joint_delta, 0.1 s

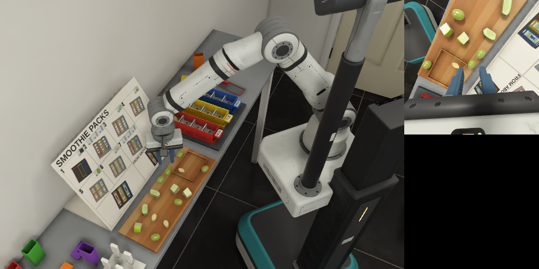R joints -80 32 95 0 52 -88, 159 554 973, 0 0 -100, 22 98 0, 29. Torso joints 505. Base. Camera -616 748 2003, 61 -25 -75, -38 -92 0

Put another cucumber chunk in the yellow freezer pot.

R457548429501523563500 B500500500
